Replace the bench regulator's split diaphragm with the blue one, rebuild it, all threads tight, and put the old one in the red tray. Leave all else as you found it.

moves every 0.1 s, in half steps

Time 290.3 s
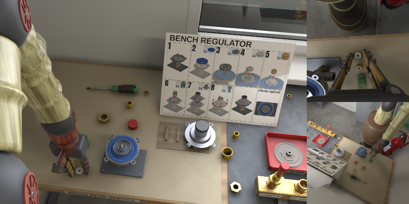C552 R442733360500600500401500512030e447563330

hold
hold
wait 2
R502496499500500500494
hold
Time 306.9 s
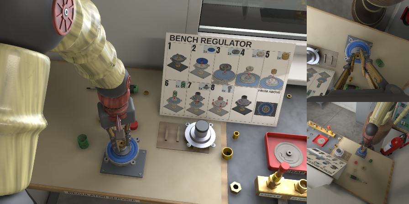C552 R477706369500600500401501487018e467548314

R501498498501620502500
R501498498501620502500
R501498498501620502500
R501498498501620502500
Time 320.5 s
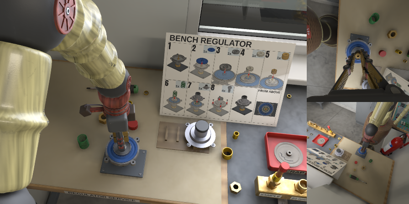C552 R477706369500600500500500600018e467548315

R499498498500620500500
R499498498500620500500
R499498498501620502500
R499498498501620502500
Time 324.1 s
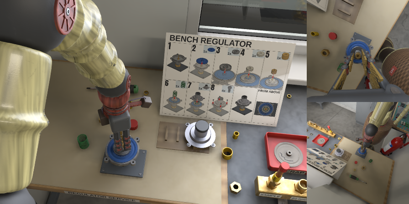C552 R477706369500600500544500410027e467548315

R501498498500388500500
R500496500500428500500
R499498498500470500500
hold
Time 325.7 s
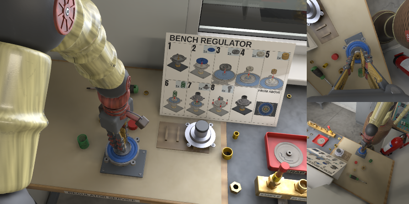C552 R477706369500600500444500417018e467548315

R501498498501620502500
R501498498499620502500
R501498498499620502500
R501498498501620502500
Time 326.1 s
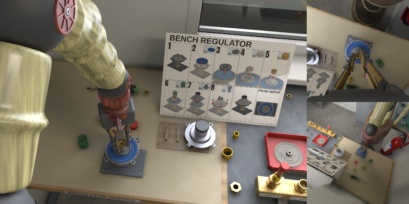C552 R477706369500600500401500487018e467548315

R501498498501620502500
R501498498501620502500
R501498498501620502500
R501498498501620502500
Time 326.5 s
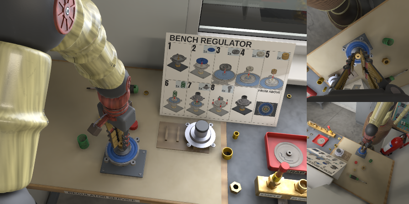C552 R477706369500600500425500566018e467548315

R501498498501620502500
R501498498501620502500
R501498498501620502500
R501498498501620502500
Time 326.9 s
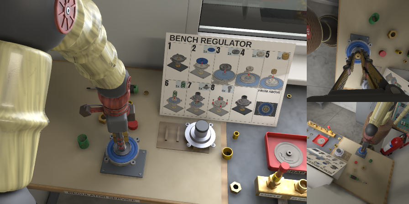C552 R477706369500600500500500600018e467548315

R501498498500620500500
R501498498500620500500
R501498498500620500500
R501498498501620502500
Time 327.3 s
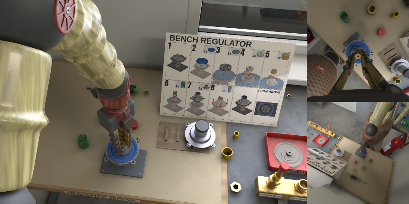C552 R477706369500600500575500566018e467548315

R501498498501612502510
R501498498500572500509
R501498498498528501500
hold
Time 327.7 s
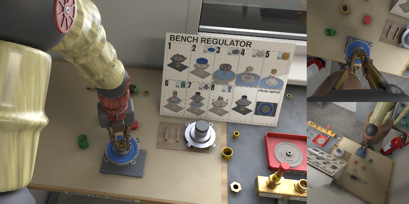C552 R477707369500600500598500519020e467548315

hold
hold
R499496498502492499500
R499496498502454499500
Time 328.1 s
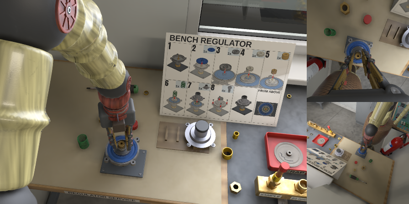C552 R477707369500600500598500521027e467548315

R501496498500410500500
R501498498500386500500
R502498499500380500500
R501498498499380498500
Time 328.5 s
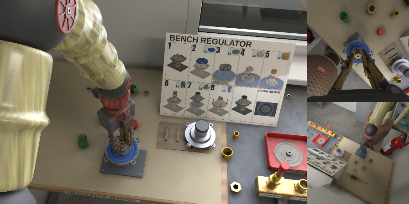C552 R477707369500600500560500580027e467548315

R501496498501380498500
R501496498502380499500
R501496498500380500500
R502496499500380500500
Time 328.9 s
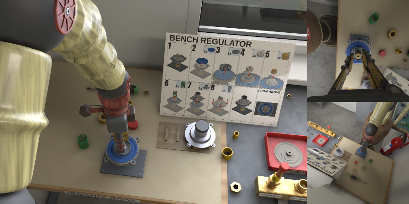C552 R477706369500600500480500598027e467548315

R502498499500380500500
R502498499500380500500
R501498498499380498500
R501496498501380498500
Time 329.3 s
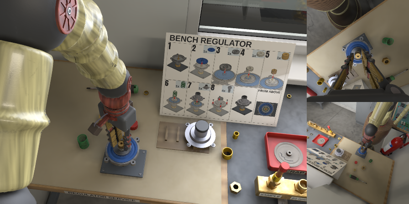C552 R477707369500600500413500549027e467548315

R501496498502380499500
R501498498500380500500
R502498499500380500500
R500498500499380498500
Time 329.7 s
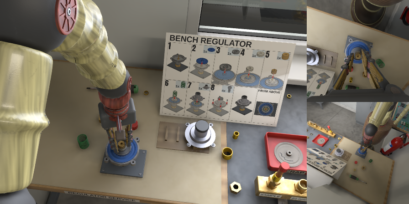C552 R477707369500600500406500467027e467548315

R500496500501382498500
R499496498502382499500
R499496498500380500500
R501498498500380500500
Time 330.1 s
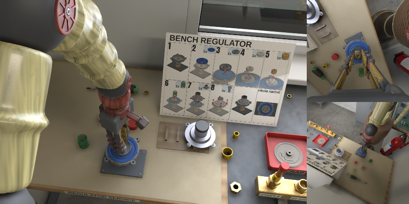C552 R477706369500600500462500408027e467548315

R501498498500380500500
R499498498502380499500
R499496498501380498483
R499496498501380498500
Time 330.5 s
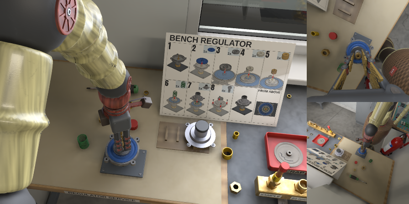C552 R477706369500600500544500410027e467548315

R501498498500388500500
R501498498500428500500
R501498498500472500500
hold
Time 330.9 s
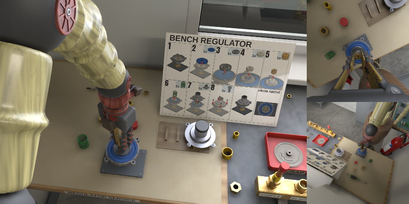C552 R477707369500600500584500445020e467548315

R499496498500500500500
hold
hold
R501496498500546500500
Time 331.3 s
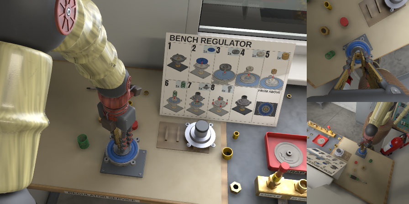C552 R477707369500600500584500445018e467548315

R501496498501594502500
R501496498501618502500
R501496498501620502500
R501496498500620500500
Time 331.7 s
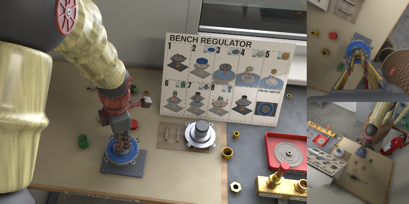C552 R477707369500600500526500403018e467548315

R501496498500620500500
R501496498501620502500
R501496498501620502500
R501496498501620502500
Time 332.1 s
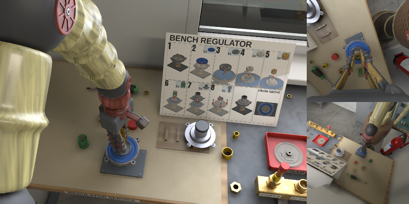C552 R477707369500600500444500417018e467548315

R501496498501620502500
R501496498501620502500
R501496498499620502500
R501496498499620502500
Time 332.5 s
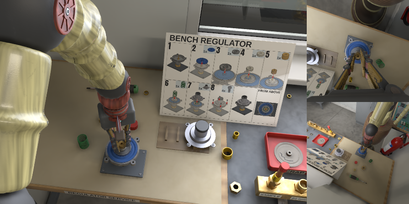C552 R477707369500600500401500487018e467548315

R501496498501620502500
R501496498501620502500
R501496498501620502500
R501496498501620502500
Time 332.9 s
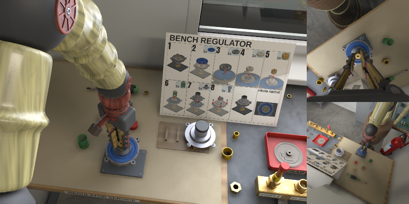C552 R477707369500600500424500565019e467548315

R501496498500620500500
R499496498500622500500
R501498498500622500500
R501498498501622502500
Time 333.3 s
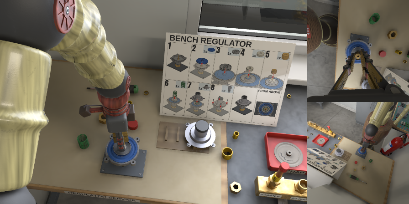C552 R477707369500600500499500600019e467548315

R501498498501622502500
R501498498501620502500
R501498498500620500500
R501498498500622500500
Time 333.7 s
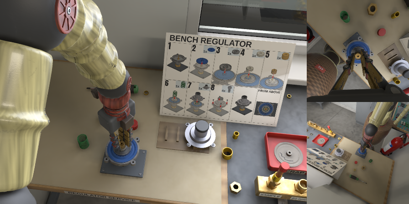C552 R477707369500600500574500567019e467548315

R500498500500614500500
R502498499500574500500
R501496498500530500500
hold
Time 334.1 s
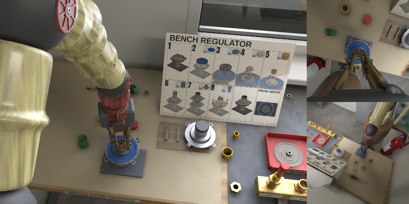C552 R477707369500600500598500520019e467548316

hold
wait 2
R501496498500502500510
R501496498500502500509
hold
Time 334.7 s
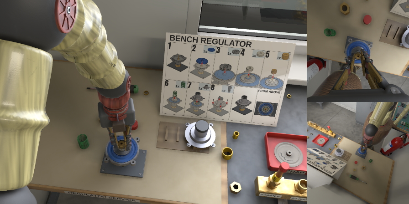C552 R477707369500600500598500519021e467548315

hold
hold
hold
R499498498500474500500
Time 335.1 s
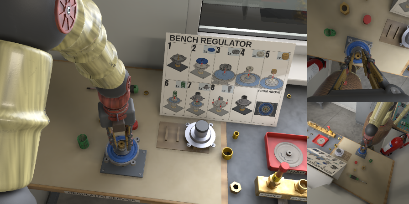C552 R477707369500600500598500520028e467548315

R499498498500430500500
R501498498500394500500
R501498498502382499500
R501496498502380499500
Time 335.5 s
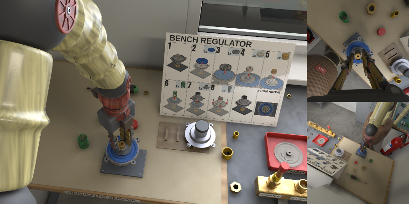C552 R477707369500600500560500580028e467548315

R501496498500380500500
R501496498499380498500
R501498498500380500500
R501498498500380500500
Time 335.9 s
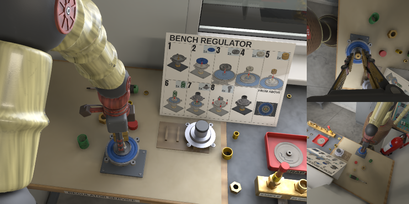C552 R477707369500600500480500598028e467548315

R502498499500380500500
R502496499502380499500
R501496498502380499500
R501496498499380498500
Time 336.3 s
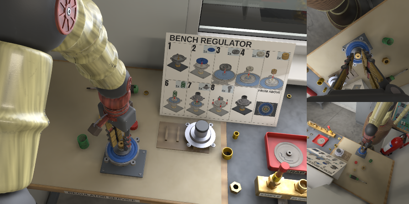C552 R477707369500600500413500549028e467548315

R501498498499380498500
R502498499500380500500
R501498498500382500500
R502496499502382499500
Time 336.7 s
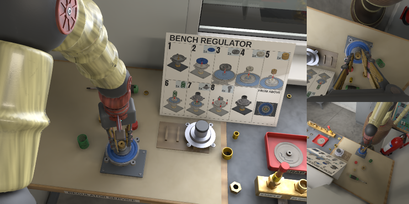C552 R477707369500600500405500468028e467548315

R499496498502380499500
R499498498500380500500
R499498498499380498500
R500498500501380498500
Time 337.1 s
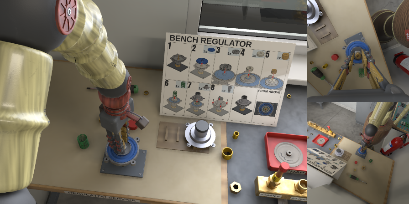C552 R477707369500600500462500408028e467548315

R499496498502380499500
R501496498500380500500
R501496498500380500500
R501498498500380500483
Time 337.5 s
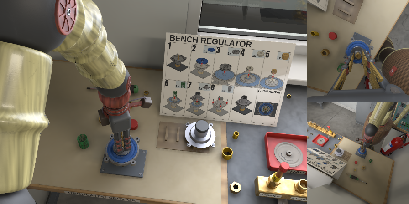C552 R477707369500600500544500410028e467548315

R499498498502380499500
R499498498502406499500
R499496498500452500500
R501496498500486500500
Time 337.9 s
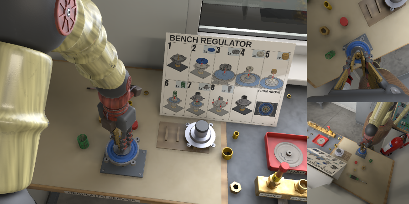C552 R477707369500600500584500445019e467548315

hold
hold
hold
hold
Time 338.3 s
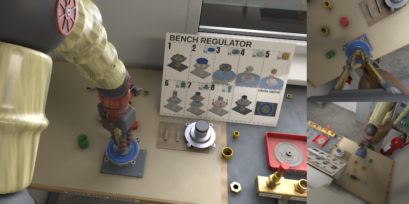C552 R477707369500600500584500446018e467548315

R501496498500544500500
R502496499500588500500
R499498498500610500500
R501498498500612500500
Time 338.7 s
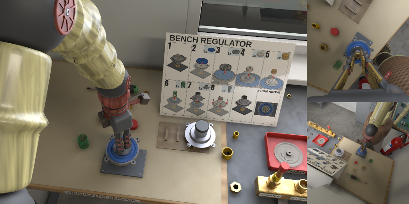C552 R477707369500600500541500409019e467548315

R501498498501614502500
R501498498501614502500
R502496499500612500500
R501496498498612501500
